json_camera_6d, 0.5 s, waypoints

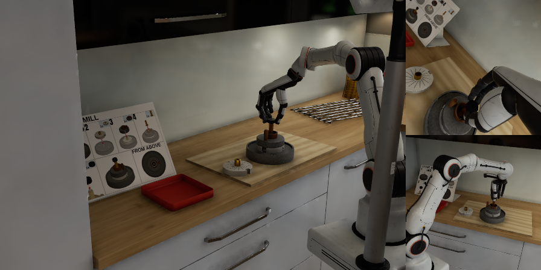R 281 -67 2087, -1 95 32, -88 -16 46, 29, tips 21 41 177, 30 92 179, 5 92 179, -18 89 173, -39 91 155. Base. Camera 783, 0 -95 -32
{"arm": {"position": [0.281, -0.067, 2.087], "rotation": [-0.483, 0.273, -0.832, -0.875, -0.157, 0.457], "gripper": 0.029, "thumb": [0.021, 0.041, 0.177], "index": [0.030, 0.092, 0.179], "middle": [0.005, 0.092, 0.179], "ring": [-0.018, 0.089, 0.173], "little": [-0.039, 0.091, 0.155]}, "base": [0.000, 0.000, 0.000]}

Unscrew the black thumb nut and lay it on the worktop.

{"arm": {"position": [0.283, -0.067, 2.088], "rotation": [-0.155, 0.312, -0.937, -0.988, -0.047, 0.148], "gripper": 0.010, "thumb": [0.024, 0.073, 0.166], "index": [0.029, 0.074, 0.172], "middle": [0.006, 0.082, 0.175], "ring": [-0.018, 0.087, 0.173], "little": [-0.039, 0.090, 0.155]}, "base": [0.000, 0.000, 0.000]}
